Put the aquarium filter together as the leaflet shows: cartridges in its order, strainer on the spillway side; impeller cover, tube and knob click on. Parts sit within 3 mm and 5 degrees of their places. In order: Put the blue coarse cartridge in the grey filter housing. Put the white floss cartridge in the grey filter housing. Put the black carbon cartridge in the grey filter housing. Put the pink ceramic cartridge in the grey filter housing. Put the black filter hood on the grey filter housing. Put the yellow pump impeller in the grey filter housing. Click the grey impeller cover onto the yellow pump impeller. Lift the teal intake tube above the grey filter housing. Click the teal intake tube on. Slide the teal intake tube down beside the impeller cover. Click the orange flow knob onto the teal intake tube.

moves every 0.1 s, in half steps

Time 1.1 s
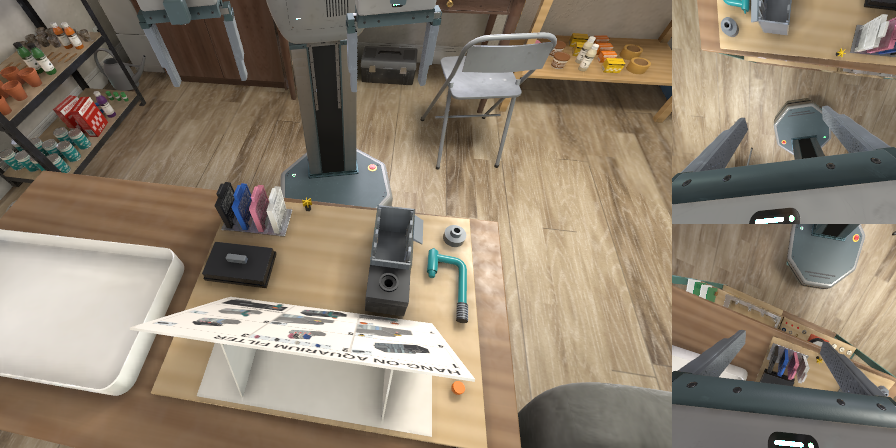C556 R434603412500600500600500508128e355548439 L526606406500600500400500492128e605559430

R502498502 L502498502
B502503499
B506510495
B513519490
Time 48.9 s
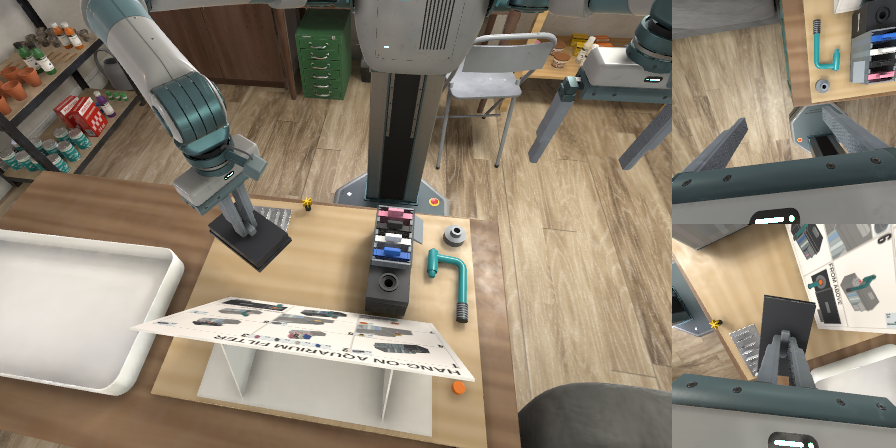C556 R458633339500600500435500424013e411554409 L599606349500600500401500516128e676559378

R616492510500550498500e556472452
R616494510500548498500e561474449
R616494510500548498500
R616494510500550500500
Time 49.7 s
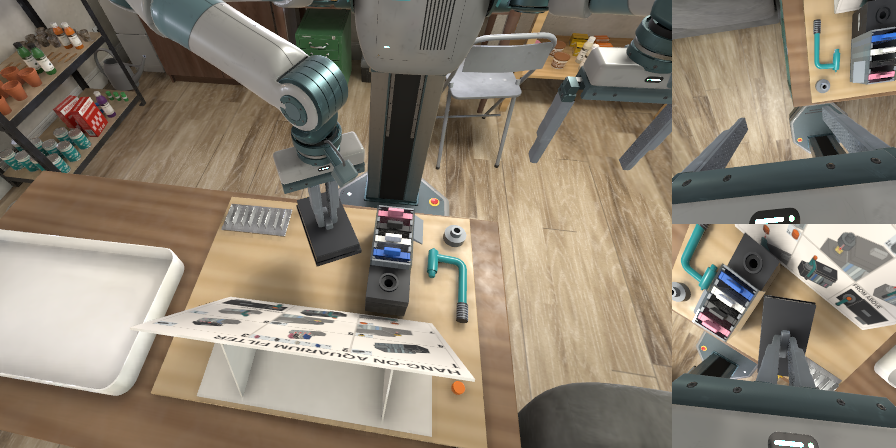C556 R496632341500600500404500471013e432545394 L599606349500600500401500516128e676559378

R616494510500550498500e587476457
R616494510500550500500
R610492509500548500500
R602494509500544500500
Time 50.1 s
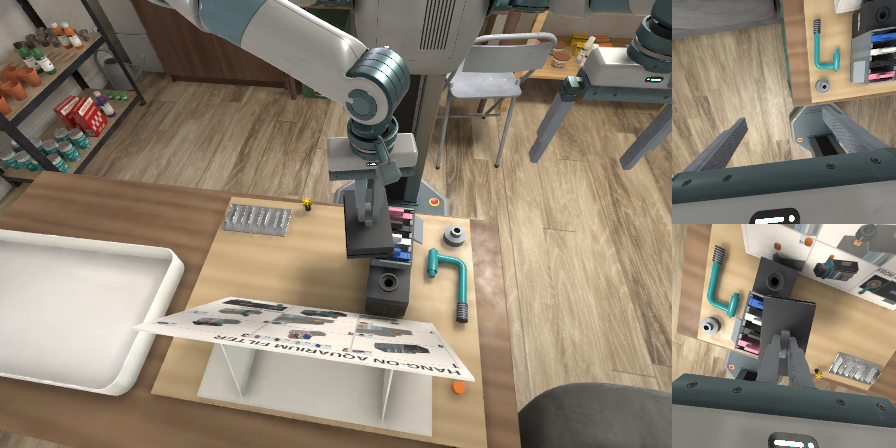C556 R516631342500600500400500500013e447541387 L599606349500600500401500516128e676559378

R579506507500534498500
R556516505500524498500
R529518504
hold
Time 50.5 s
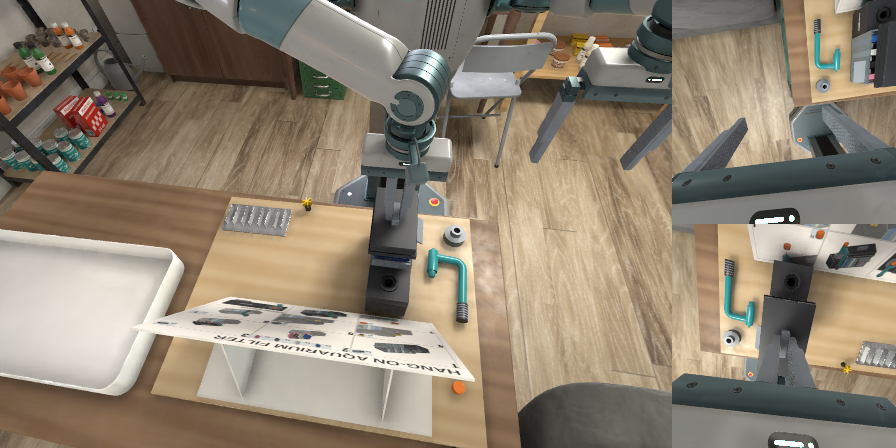C556 R527633343500600501401500516013e456540384 L599606349500600500401500516128e676559378

hold
hold
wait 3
R496498503
hold
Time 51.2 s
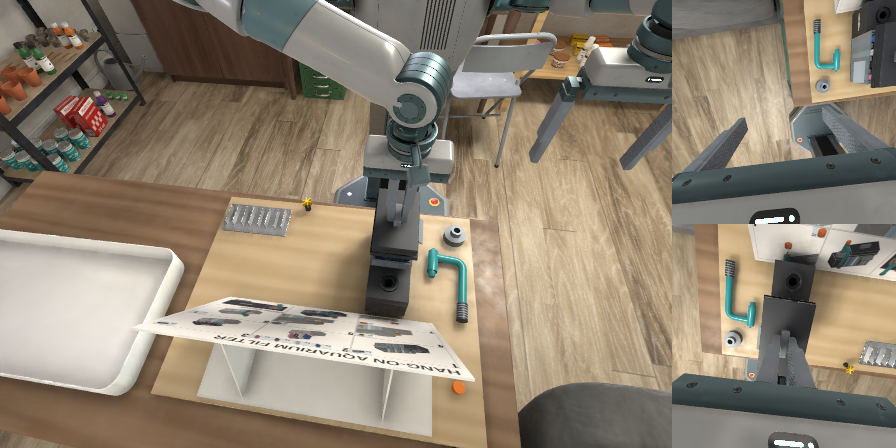C556 R527634343500600500401500516013e456541384 L599606349500600500401500516128e676559378

hold
R494508503498500500500
R494520503
R494530503498500500500
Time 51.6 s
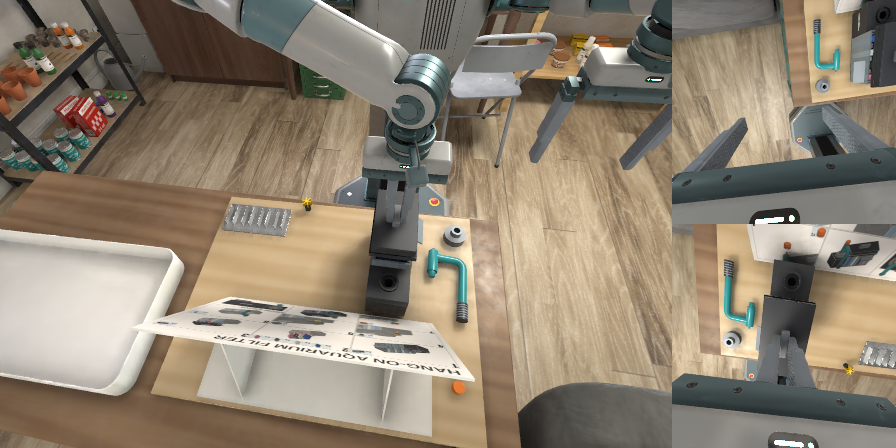C556 R527635343500600500401500516013e456541383 L599606349500600500401500516128e676559378

R496534503498500500500
R498530502
R498524502
R498514502
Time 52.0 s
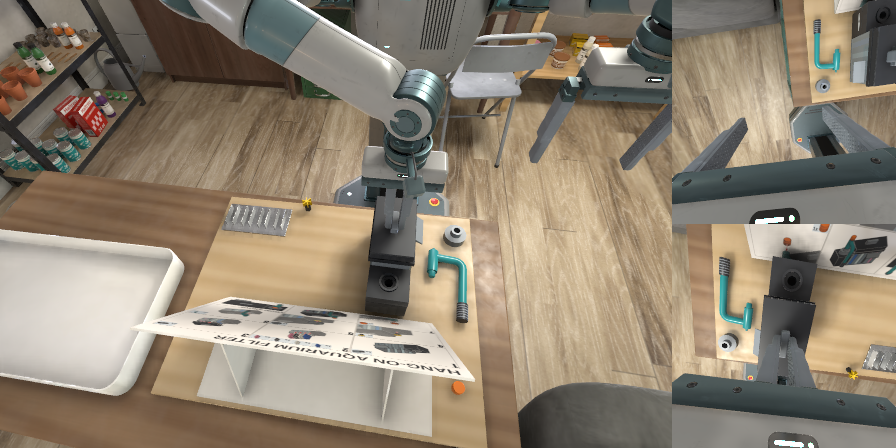C556 R527640343500600499401500516013e456544382 L599606349500600500401500516128e676559378

hold
hold
hold
hold
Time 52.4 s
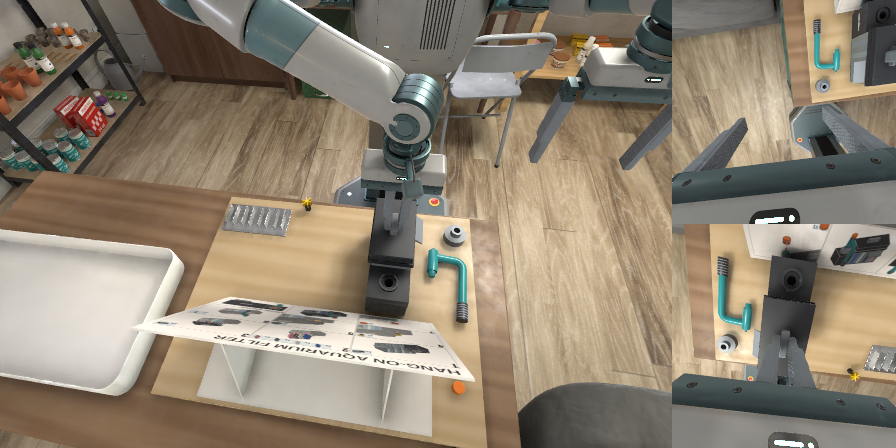C556 R527641343500600499401500517013e456544382 L599606349500600500401500516128e676559378

hold
R498498502500500498515
hold
hold
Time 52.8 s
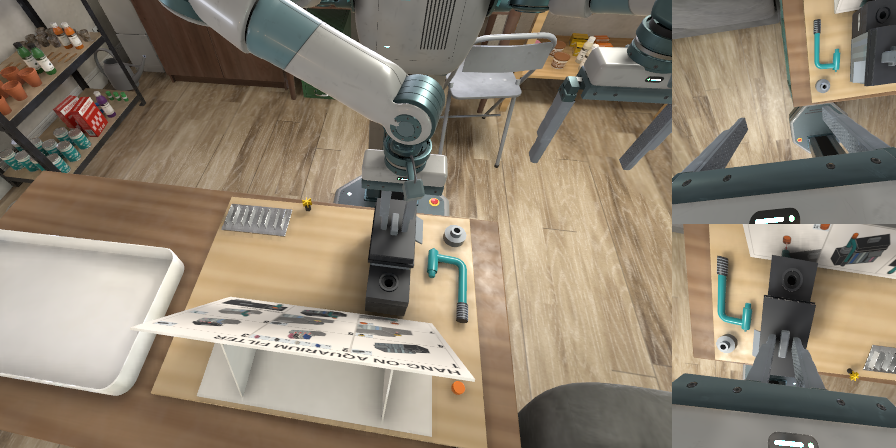C556 R527641343500600499401500516028e456545382 L599606349500600500401500516128e676559378

R498498502
R498484502
R496462503
R487438509498498500500
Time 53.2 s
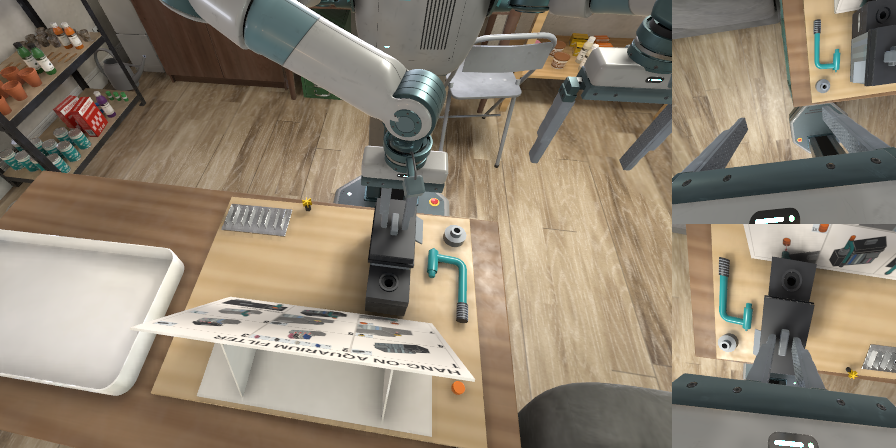C556 R526638343500600499401500516028e456544382 L599606349500600500401500516128e676559378

R472424522500492500500
R445432543500486500507e445460541
R415456565500482500500
R393478580500482500500
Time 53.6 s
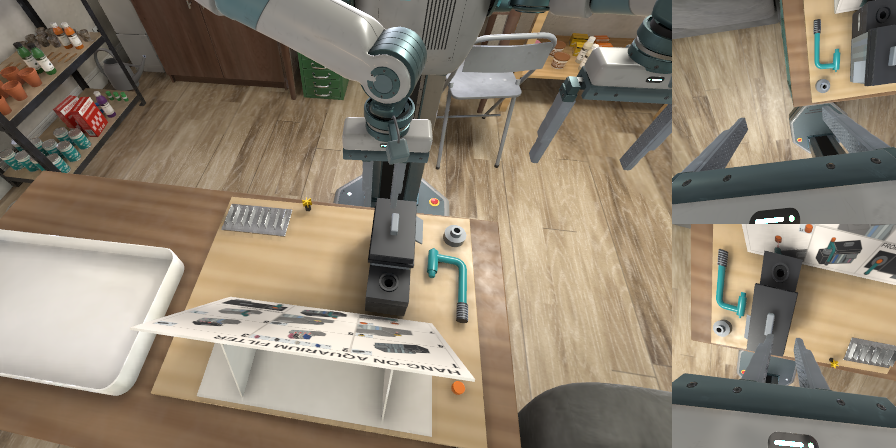C556 R517628349500600498400500509035e448537389 L599606349500600500401500516128e676559378

R383492588502482500500
R379498589502482500500
R379500591502480500500e382510586
R379504591502480502500e387514591
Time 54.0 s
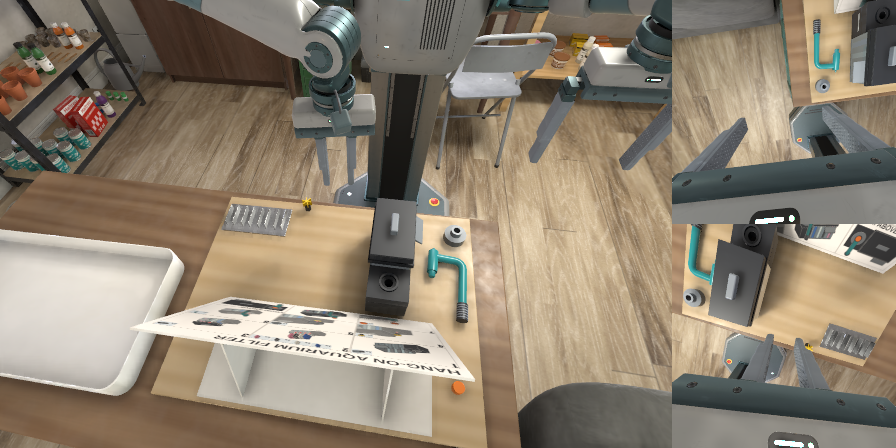C556 R498628363501600499400501498035e428537402 L599606349500600500401500516128e676559378

R381508590502480502500e392522594
R393532580502480502500e404538582
R417570563502478502500e428556551
R445604541502478502500e454566517
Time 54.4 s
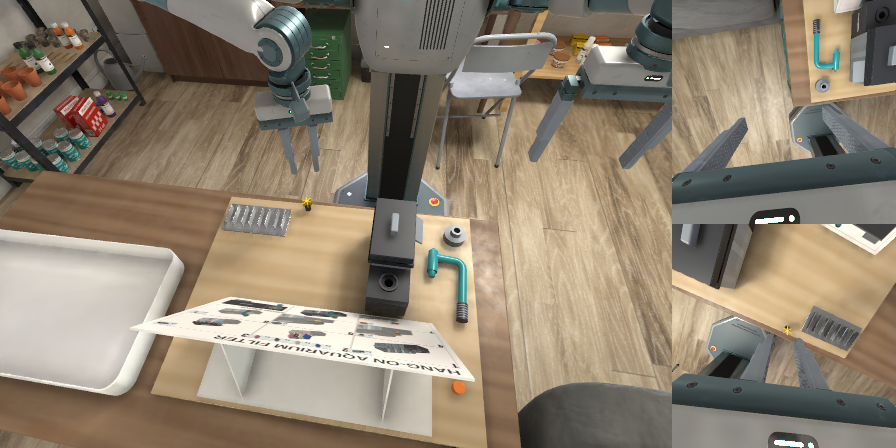C556 R481635375500600499401500486035e411542416 L599606349500600500401500516128e676559378

R472624522502480502500e479572486
R490616510500484502500e493566473
R499596504e501552471
R501566504
